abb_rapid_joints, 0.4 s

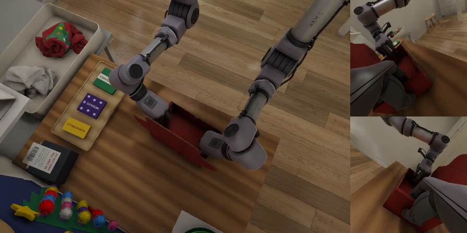R joints 8 -8 94 43 -96 -79, 430 -71 42, 2 23 -97, 6 97 23, 5, tips 15 34 124, 21 54 126, 5 55 125, -12 43 56, -28 40 51. L joints 11 -6 93 32 -101 -85, 441 134 35, 4 0 -100, 5 100 1, 6, tips 15 -33 124, 21 -53 125, 5 -53 124, -12 -43 53, -28 -40 51. Torso joints 630. Base. Camera 657 148 890, -27 -21 -94, -53 85 -3
T_ROB_R: MoveAbsJ [7.9,-7.5,94.4,42.8,-95.5,-78.9], vmax, fine, tool0;
T_ROB_R: g_MoveTo 5.2;
T_ROB_R: Set_thumb [14.5,34.2,124.3];
T_ROB_R: Set_index [21.0,53.7,125.9];
T_ROB_R: Set_middle [5.0,55.1,125.2];
T_ROB_R: Set_ring [-11.8,43.4,55.7];
T_ROB_R: Set_little [-27.7,40.1,50.9];
T_ROB_L: MoveAbsJ [11.3,-5.7,92.6,31.7,-101.3,-85.2], vmax, fine, tool0;
T_ROB_L: g_MoveTo 5.5;
T_ROB_L: Set_thumb [15.4,-32.7,123.6];
T_ROB_L: Set_index [21.0,-53.3,124.5];
T_ROB_L: Set_middle [5.0,-53.1,124.2];
T_ROB_L: Set_ring [-11.8,-42.9,53.0];
T_ROB_L: Set_little [-27.7,-39.9,51.4];
Set_torso [630.4];
Set_base [0.0,0.0,0.0];

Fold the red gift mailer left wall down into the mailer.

T_ROB_R: MoveAbsJ [7.8,-7.6,94.0,42.7,-95.3,-79.1], vmax, fine, tool0;
T_ROB_R: g_MoveTo 7.5;
T_ROB_R: Set_thumb [14.5,33.2,124.3];
T_ROB_R: Set_index [21.0,54.8,125.9];
T_ROB_R: Set_middle [5.0,56.2,125.2];
T_ROB_R: Set_ring [-11.7,43.4,55.7];
T_ROB_R: Set_little [-27.5,40.2,50.9];
T_ROB_L: MoveAbsJ [11.9,-4.5,89.2,33.1,-100.2,-84.9], vmax, fine, tool0;
T_ROB_L: g_MoveTo 7.6;
T_ROB_L: Set_thumb [15.7,-31.3,123.4];
T_ROB_L: Set_index [21.0,-54.3,124.5];
T_ROB_L: Set_middle [5.0,-54.1,124.2];
T_ROB_L: Set_ring [-11.8,-42.7,53.6];
T_ROB_L: Set_little [-27.7,-39.9,51.3];
Set_torso [628.9];
Set_base [0.0,0.2,0.0];
